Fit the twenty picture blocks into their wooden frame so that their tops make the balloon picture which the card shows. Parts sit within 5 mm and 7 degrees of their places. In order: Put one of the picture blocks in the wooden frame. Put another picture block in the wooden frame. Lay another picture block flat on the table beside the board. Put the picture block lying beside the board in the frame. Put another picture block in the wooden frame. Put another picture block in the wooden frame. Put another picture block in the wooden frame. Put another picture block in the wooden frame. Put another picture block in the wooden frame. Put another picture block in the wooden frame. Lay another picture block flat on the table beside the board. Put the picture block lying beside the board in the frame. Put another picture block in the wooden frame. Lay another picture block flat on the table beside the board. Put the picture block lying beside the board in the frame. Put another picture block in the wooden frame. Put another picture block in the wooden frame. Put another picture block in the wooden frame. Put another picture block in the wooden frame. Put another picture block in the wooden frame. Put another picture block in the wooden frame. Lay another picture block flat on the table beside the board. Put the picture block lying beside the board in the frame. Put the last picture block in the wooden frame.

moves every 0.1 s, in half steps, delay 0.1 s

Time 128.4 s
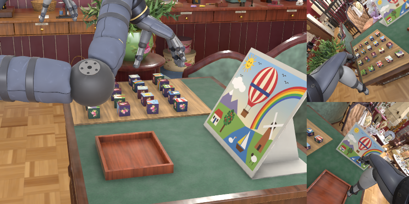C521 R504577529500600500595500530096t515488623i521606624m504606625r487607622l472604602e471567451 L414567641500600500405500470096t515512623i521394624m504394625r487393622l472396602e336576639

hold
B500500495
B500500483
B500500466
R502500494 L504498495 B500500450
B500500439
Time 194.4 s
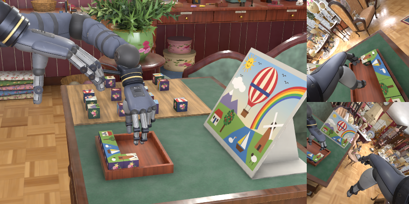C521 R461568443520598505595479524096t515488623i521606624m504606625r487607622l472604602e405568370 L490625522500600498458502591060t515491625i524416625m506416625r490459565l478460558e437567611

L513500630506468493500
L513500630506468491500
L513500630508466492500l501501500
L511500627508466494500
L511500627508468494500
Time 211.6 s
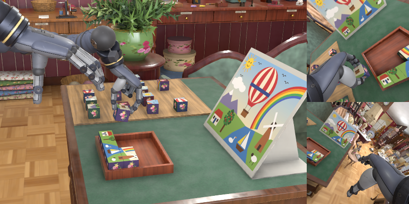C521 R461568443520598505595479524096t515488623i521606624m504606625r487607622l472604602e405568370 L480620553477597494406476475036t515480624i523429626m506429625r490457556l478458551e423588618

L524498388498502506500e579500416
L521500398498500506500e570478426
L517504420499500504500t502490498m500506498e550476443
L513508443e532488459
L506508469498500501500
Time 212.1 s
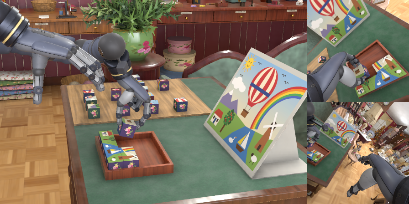C521 R461568442520598505595479524096t515488623i521606624m504606625r487607622l472604602e405568370 L486620527472596494407471476036t516480624i523429626m506430625r490457556l478458551e443588597

L501508488
L501504496
hold
hold
hold
L498504501499504498500
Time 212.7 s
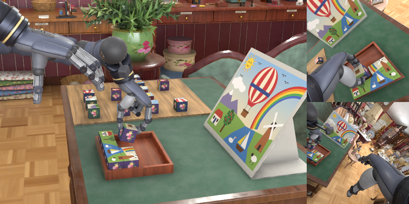C521 R461568443520598505595479524096t515488623i521606624m504606625r487607622l472604602e405568370 L486622524471596493407471476036t516480624i523429626m506430625r490457556l478458551e445588594

L496512501497508497500
L498522501496506499500
L498530499
L500532500
L500532500
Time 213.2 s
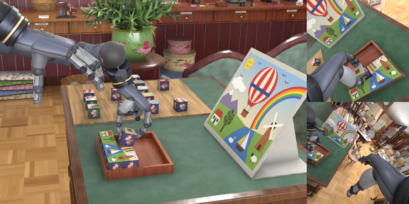C521 R461568443520598505595479524096t515488623i521606624m504606625r487607622l472604602e405568370 L486626524472596492406471480036t516480624i523429626m506430625r490457556l478458551e443591595

L499528498t500489499m500505499
L497522495
L497514495
L497510495
hold
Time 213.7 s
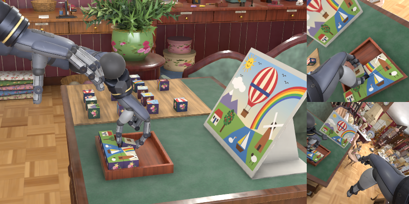C521 R461568443520598505595479524096t515488623i521606624m504606625r487607622l472604602e405568370 L485633523472596492406471480036t516480625i523429626m506430625r490457556l478458551e442594595

L500502500
L500502500
hold
L498502499
hold
Lt500492499i500505499m500504499
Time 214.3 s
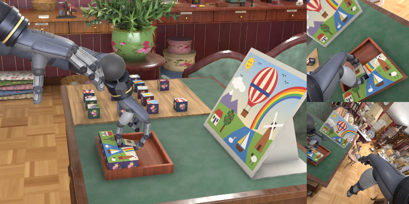C521 R461568443520598505595479524096t515488623i521606624m504606625r487607622l472604602e405568370 L485634523472596492406471480035t516480625i523429626m506430626r490457556l478458551e442594595

Lt500498500i500502500m500501500
L498500499t500501500i500499500m500499500
L498498499t500503500i500498500m500498500
L498496499t500504500i500497500m500497500
L500488500t500506500i500496500m500496500
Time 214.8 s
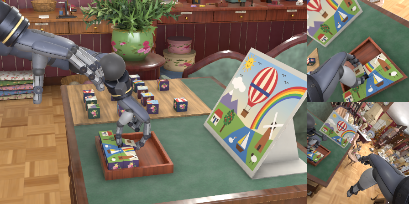C521 R461568443520598505595479524096t515488623i521606624m504606625r487607622l472604602e405568370 L485633523472596492406471480038t516480625i524427626m506427626r490457556l478458551e442594595

L500474500t500514499i500488499m500488499r500502504l500501504
L500458500t499514499i500490499r500501504l500501503
L498450501500502500500t499506500m500493500r500502507l501502505
L496462507501510498500t499499500l500500503
L491482516501520498500r500500503l500500503
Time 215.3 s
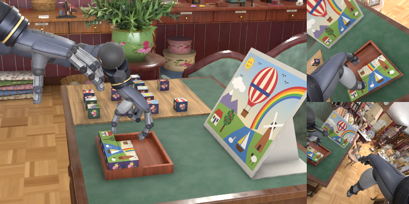C521 R461568443520598505595479524096t515488623i521606624m504606625r487607622l472604602e405568370 L485624523472596492406471482064t515494624i524415625m507415625r490459562l478460555e443591595

L486496529501538498500t500498500r500500502l500500503
L479500540501554496500r500500502l500500502e463484560
L474500549500564494500e452480572
L471500554498570493500r500500502l501500501e440482575
L470500556498572493500e435480574
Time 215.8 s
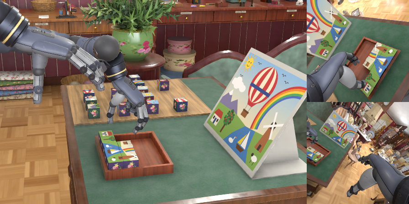C521 R461568443520598505595479524096t515488623i521606624m504606625r487607622l472604602e405568370 L480623533476597504406475524061t515491624i524415625m507415626r490459565l478460558e436587607

L470498556498574493500
L468500558497574495500l500501501
L468500558495574497500
L470500558495574497500
L472500559493574496500
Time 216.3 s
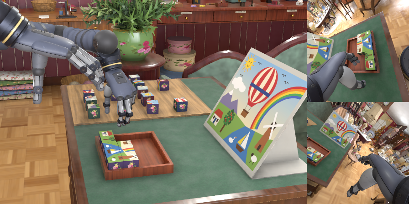C521 R461568443520598505595479524096t515488623i521606624m504606625r487607622l472604602e405568370 L472623549488598514441481579061t515491624i524415625m507415626r490460566l479461560e419581623

L470500558493574496500
L469500560494574498500
L471500561494574498500
L471500561494574500500
L472500559493574502500
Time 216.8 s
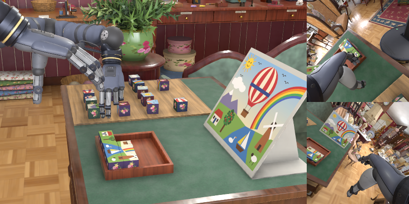C521 R461568443520598505595479524096t515488623i521606624m504606625r487607622l472604602e405568370 L464623566501599512510488599061t515491624i524415625m507415626r490460566l479461560e407576631

L471500561493574502500
L471502561495576503500
L471502561497576503500
L472500559497574505500
L472500559496574507500e507498498
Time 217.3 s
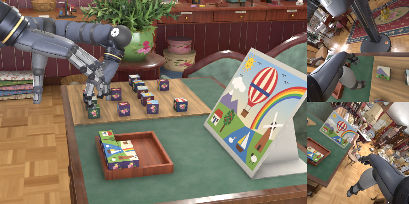C521 R461568443520598505595479524096t515488623i521606624m504606625r487607622l472604602e405568370 L457623582504600503570494571061t515491624i524415625m507415626r490460566l479461560e406576631

L474500557498572506500e507498498
L475502553500566506500e507498498
L480512542500554506500
L486520529501540504500
L493522517501522502500
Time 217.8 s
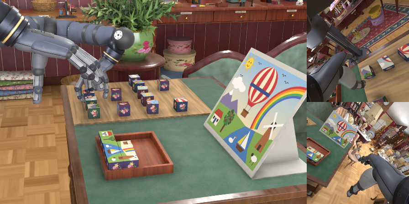C521 R461568443520598505595479524096t515488623i521606624m504606625r487607622l472604602e405568370 L451625593501600499596499528061t515491624i524415625m507415626r490460566l479461560e407575631

L496518507502510501500
hold
L500502500
hold
hold
L502508501t500494500i500506500m500505499
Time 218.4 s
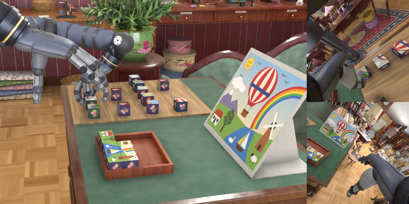C521 R461568443520598505595479524096t515488623i521606624m504606625r487607622l472604602e405568370 L450628595500600500598500521061t515491624i524415625m507415626r490460566l479461560e407576631

L502518501
L500524500i500506500m500505499
L500524500t500496500i500505500m500505500
L500518500t500496500i500505500
L500512500i500504500m500504500
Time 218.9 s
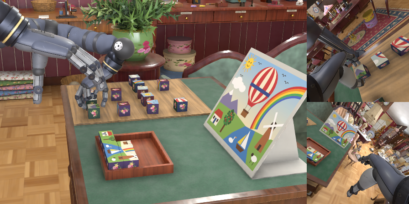C521 R461568443520598505595479524096t515488623i521606624m504606625r487607622l472604602e405568370 L451633595500600500598500521047t515484624i524423625m506422625r490460566l479461560e407577630

L500506500t500496500i500504500m500504500
Lt500496500i500504500m500504500
Lt500496500i500504500m500504500
Lt500501500i500499500m500504500
L500490500t500499500i499500500m499500500
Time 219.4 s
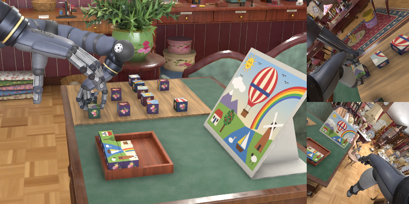C521 R461568443520598505595479524096t515488623i521606624m504606625r487607622l472604602e405568370 L451634595500600500598500521038t515481624i524428625m506428625r490460566l479461560e407578630

L500474500t500494499i499502500m500501500r500500498l500500498
L501448498500498500500t501488498i499505499m500503499r500500497l501500497e501476504
L502432494500492500500t501490498e503464505
L506442485500478500500t501491499i500506499m500505499r500500497l501499497e503472503
L511466476501464498500r500500497
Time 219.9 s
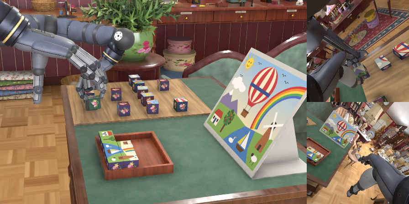C521 R461568443520598505595479524096t515488623i521606624m504606625r487607622l472604602e405568370 L451623594501600500597499526036t515479624i523428625m506428625r490460564l479461557e407573631

L519486468503450497500r500500497l501500498
L524496459503438495500t501490498r500500497l500500498
L523500452503432495500
L524500450503428495500r500499497l500500498
L526500451503428495500
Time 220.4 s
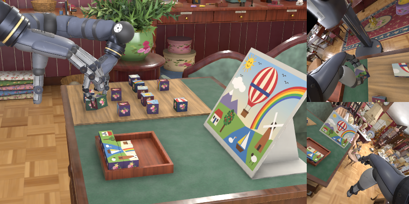C521 R461568443520598505595479524096t515488623i521606624m504606625r487607622l472604602e405568370 L456620584503600505571495570036t515479624i524428625m506428625r490460559l479460554e407572631

L526500451505428495500r500499498l500499498
L526500451505428495500
L526500451505428495500r499499498
L528500451507428498500
L528500451507428498500r499499499l500499499
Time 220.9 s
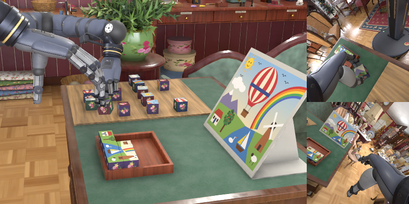C521 R461568443520598505595479524096t515488623i521606624m504606625r487607622l472604602e405568370 L464620570500599513506487599036t515479624i524428625m506428625r490458556l478459551e405571632

L528500451506428500500e511498497
L528500451506430500500e523500490
L528500451506430500500e531508486
L528502451506428502500e538512481
L528500451505428503500
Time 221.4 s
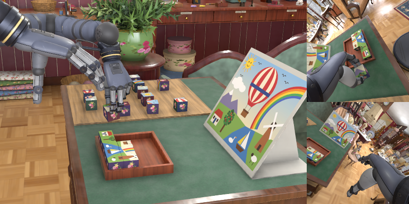C521 R461568443520598505595479524096t515488623i521606624m504606625r487607622l472604602e405568370 L470620559490598516450482585036t515479624i524428625m506428625r490458556l478458551e409572630

L528498451505428503500
L527500453505428503500
L527500453503428505500
L527500453503428505500
L528500456503428505500
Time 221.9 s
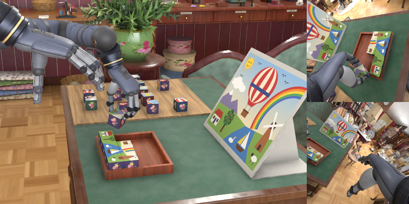C521 R461568443520598505595479524096t515488623i521606624m504606625r487607622l472604602e405568370 L477620546477597508410476536036t515479624i524428625m506428625r490458556l478458551e424577621

L526500457502430507500
L523500461500436506500e555504442
L519504468501450504500
L513508476499464502500
L506510487500480500500
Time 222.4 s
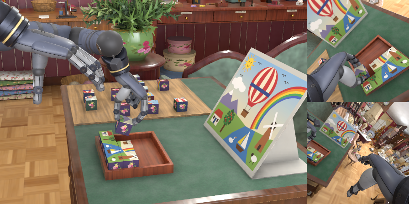C521 R461568443520598505595479524096t515488623i521606624m504606625r487607622l472604602e405568370 L483621535471596495406471483036t515479624i524428625m506428625r490458556l478458551e439579607

L503508497500490500500
hold
hold
hold
L495502503487496494500
L493506504476494489500
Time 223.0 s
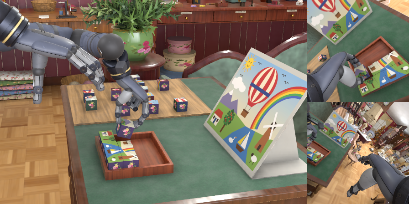C521 R461568443520598505595479524096t515488623i521606624m504606625r487607622l472604602e405568370 L484622534472596493407471476036t515479624i524428625m506428625r490458556l478458551e440581604

L494516507482494491500
L497524503493498496500
L501532498
L501534498
L499528498
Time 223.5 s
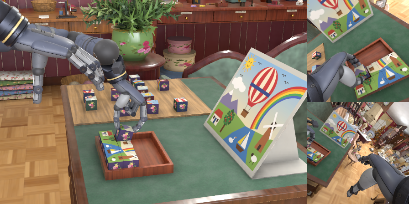C521 R461568443520598505595479524096t515488623i521606624m504606625r487607622l472604602e405568370 L483627534477596481407473477036t515479624i524428625m506428625r490458556l478458551e434584610

L497520497
L497514495
L497510495
L499506498
L500504500t501491499m500505498r500499500
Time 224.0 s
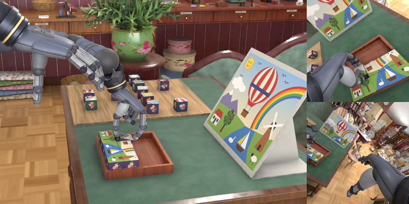C521 R461568443520598505595479524096t515488623i521606624m504606625r487607622l472604602e405568370 L483632533477596481407473477036t515479624i524428625m506428625r490458556l478458551e434587609

hold
hold
hold
L500500500t500494499i500502499m500502499
Lt500499500i500499500m500499500
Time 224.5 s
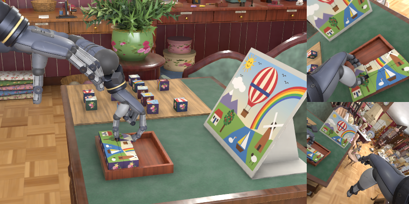C521 R461568443520598505595479524096t515488623i521606624m504606625r487607622l472604602e405568370 L483633533477596481407473477036t515480625i524429625m507429625r490457556l478458551e434587609

L500498500t500501500i500498500m500498500
L500496500t500503500i500497500m500497500
L500488500t500504500i500496500m500496500
L500476500t500507500i500492500m500492500r500501502l500501501
L500460500t500511500i500487501m500487501r500500504l501503503
L499454504500502500500r500501504l501502505
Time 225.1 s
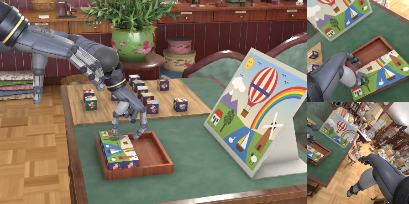C521 R461568443520598505595479524096t515488623i521606624m504606625r487607622l472604602e405568370 L483629533477596481407473476050t515486625i524421625m507421625r490458557l478459551e435585609

L498468516504508499500i500494500r500503504
L494488529506516500500r500502504l500500502
L491496556513528497500r500501505l500500502
L484498581518540496500e451468553
L479498600520550493500l500500502
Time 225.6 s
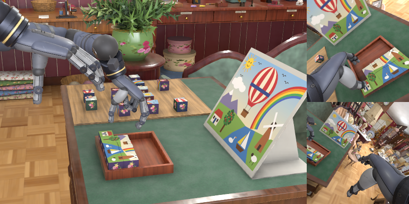C521 R461568443520598505595479524096t515488623i521606624m504606625r487607622l472604602e405568370 L482624540477597489404475486066t515494625i524413625m507413626r490460563l478461556e431582614

L479500608523554492500
L476502612523556490500l501500502
L476500612523556485500
L476500614519558482500
L473500615517558482500
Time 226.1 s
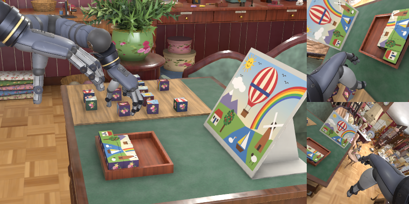C521 R461568443520598505595479524096t515488623i521606624m504606625r487607622l472604602e405568370 L476624573490597521407484534066t515494625i524413625m507413626r490460566l479461559e402569633

L473500615517556482500
L474500613516556479500
L477502601512550480500
L480502590507544481500e424460498
L483502580507540483500e439474496
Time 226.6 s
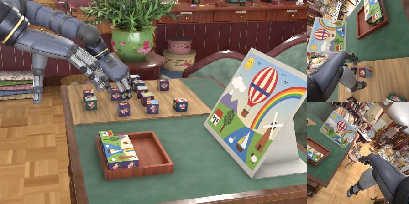C521 R461568443520598505595479524096t515488623i521606624m504606625r487607622l472604602e405568370 L471624600518593531429490570066t515494625i524413625m507413626r490460566l479461559e378556638

L485500579505538483500e450486495
L483500578504536485500e454506496
L485500579504536485500e461532498
L484500583503540482500e465550499
Re500500500 L482504590501546480500e480548499
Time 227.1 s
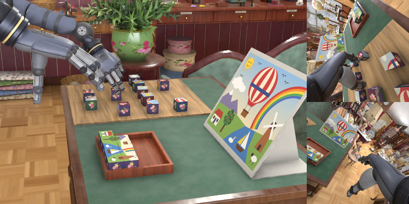C521 R461568443520598505595479524096t515488623i521606624m504606625r487607622l472604602e405568370 L467623621541588525455495589066t515494625i524413625m507413626r490460566l479461559e364556637

L482508582499542481500
L487514565498532485500
L493516540501520490500
L499514518501510496500
L500508506
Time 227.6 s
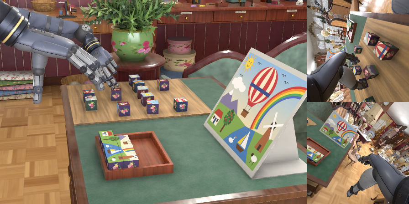C521 R461568443520598505595479524096t515488623i521606624m504606625r487607622l472604602e405568370 L464626639559580509485500599066t515494625i524413625m507413626r490460566l479461559e363564637

hold
hold
L500510500502500499500t500499500i500502500m500502500
L500522500502502499500t500496500i500505500m500505500
L500530500
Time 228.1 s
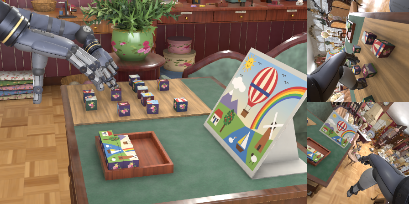C521 R461568443520598505595479524096t515488623i521606624m504606625r487607622l472604602e405568370 L464628640560580508487500599066t515494625i524413625m507413626r490460566l479461559e364564637

L500530500t500496500i500505500m500505500
L500528500t500496500i500505500m500505500
L500522500t500496500i500505500m500506500
L500514500t500496500i500505500m500506500
L498506499t500496500i500505500m500506500
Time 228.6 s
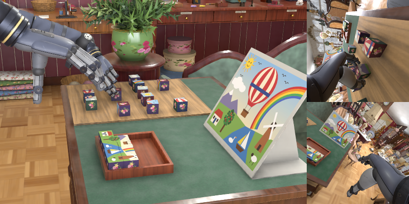C521 R461568443520598505595479524096t515488623i521606624m504606625r487607622l472604602e405568370 L464635640560580508487499599052t515488625i524421625m507421626r490460566l479461559e367565637

L498502499t500496500i500505500m500506500
Lt500496500i500505500m500506500
L500500500t500496500i500505500m500506500
L500498500t500495500i500505500m500506500
L500488500t500500499i500505500m500501499
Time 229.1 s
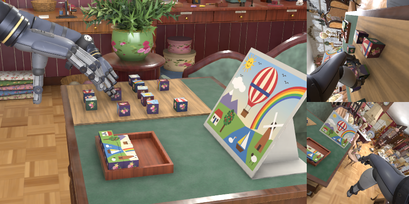C521 R461568443520598505595479524096t515488623i521606624m504606625r487607622l472604602e405568370 L464636640560580508487499599038t515483625i524429626m507430626r490460566l479461559e367565637

L500474500t500497500i500501500m500503499
L501448498499500502500t500491499i499502499m499504498r500500499l500500499
L502428494499500504500t501486498i499503499m499506498r500500497l500500497
L506434479499498512500i499504499
L512454462497498520500i500506499m500507498r500500497l501499497
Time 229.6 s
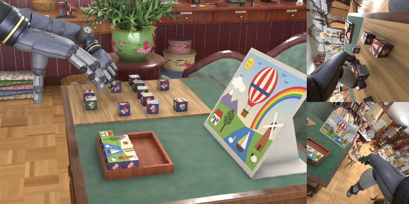C521 R461568443520598505595479524096t515488623i521606624m504606625r487607622l472604602e405568370 L464626639559580508487500599036t515482625i524431625m506431626r490460565l479461558e364564637

L522476440495498534500t500489498r500500497l501499498
L531490421494496546500l501499498
L535496410492494552500i499505499r500500497l500500498
L536496404490494553500
L534498404489494555500m500506498r500499497l500500498
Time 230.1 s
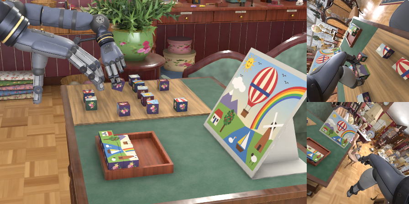C521 R461568443520598505595479524096t515488623i521606624m504606625r487607622l472604602e405568370 L469620622529595505484499599036t515482624i524431625m506432625r490460560l479460554e377562638

L536498404489494555500
L536500404489494555500e617506472
L536500404489494555500r500499498l500499499e620502462
L534502404490496553500
L533502407488496551500
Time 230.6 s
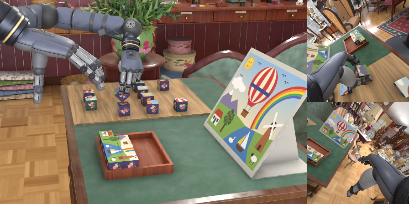C521 R461567443520598505595479524096t515488623i521606624m504606625r487607622l472604602e405568370 L476620596479598496479500598036t515482624i524431625m507432625r490459557l479459552e408564632

L529504417489494547500t500488498r500499499l500499499
L525506432492496539500
L516514455493498525500
L509528473496498514500
L503554488498498506500
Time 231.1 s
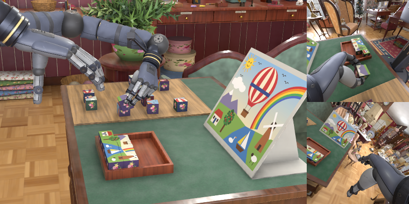C521 R461568443520598505595479524096t515488623i521606624m504606625r487607622l472604602e405568370 L482621576444582487476500597035t515482624i524431625m507432625r490458556l478458551e430568618

L501572498e512526485
L499562502e509520488
L500538500e508512492
L501520498
L500512500
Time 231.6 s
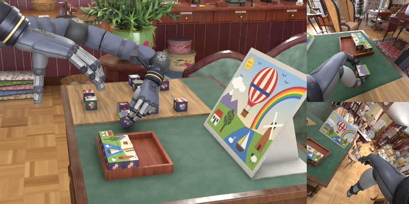C521 R461568443520598505595479524096t515488623i521606624m504606625r487607622l472604602e405568370 L482635575442580486476500597035t515482624i524431625m507432625r490458556l478458551e434574614

L499506502
hold
hold
Lt500491499i500504499m500504499
L500498500t500497500i500501500m500502500
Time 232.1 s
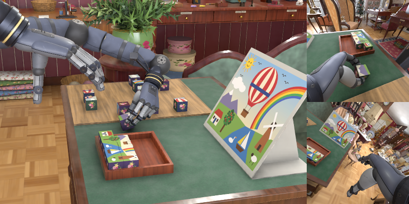C521 R461568443520598505595479524096t515488623i521606624m504606625r487607622l472604602e405568370 L482637575442580486475500597035t515482624i524431625m507432625r490458556l478458551e434575613

Lt500501500i500499500m500499500
L500496500t500502500i500498500m500498500
L498486499t500503500i500496500m500497500
L498472499t500504500i500495500m500496500
L500454500t500510500i500487500m500486500r500500503l500502504
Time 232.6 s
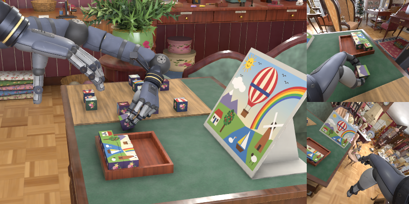C521 R461568443520598505595479524096t515488623i521606624m504606625r487607622l472604602e405568370 L482636575442580486475500597040t515485625i524429626m507429626r490458556l478458551e433574614

L500444500500498500500t500506500r500501503l500501503
L500456500501492498500m500491499r500502507l501502506
L498478501502482494500t501499500r500501504l500500503
L497492503506466487500l500500503
L495498505509454484500r500500502l500500502
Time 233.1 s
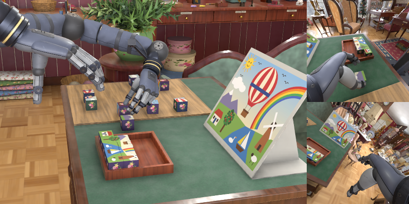C521 R461568443520598505595479524096t515488623i521606624m504606625r487607622l472604602e405568370 L482625575446582481466499594060t515491625i524416626m507415625r490459562l478460556e425569621

L493498504512444480500
L493498502514436479500r500500502
L493498502518434478500r500500502l501500501
L492498500520436480500
L494498498519440484500
